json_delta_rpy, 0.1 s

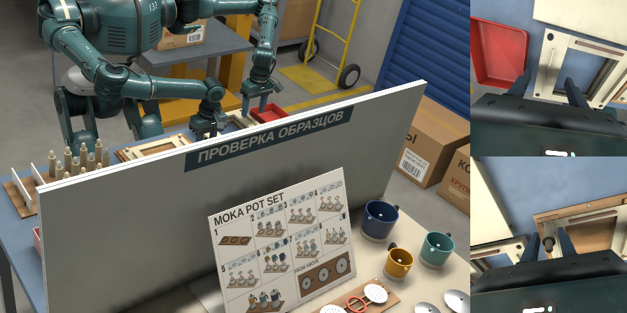R 433 98 63, 1 0 -100, 0 -100 0, 36. L 337 361 81, 0 0 -100, 1 -100 0, 66. Base. Camera 1571 -776 1067, -61 54 -58, 58 80 14

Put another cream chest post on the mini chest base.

{"right": {"position": {"x": -0.7, "y": -3.1, "z": 17.8}}}
